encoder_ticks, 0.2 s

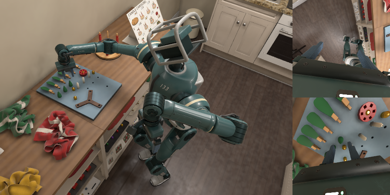R joints 58 55 -41 74 -114 106 97, 510 -451 115, -1 0 -100, -100 -3 1, 40. L joints -5 133 38 98 -41 106 -147, 333 304 448, 0 0 -100, 0 -100 0, 110. Torso joints 426. Base. Camera 581 668 1232, -32 -54 -78, -90 43 8
2709,2668,1583,2887,748,3249,3147,40,1987,3566,2479,3164,1584,3251,372,110,426,0,0,2048

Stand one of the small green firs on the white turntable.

2698,2655,1579,2875,738,3228,3163,40,1988,3565,2479,3164,1584,3252,372,110,426,0,0,2048
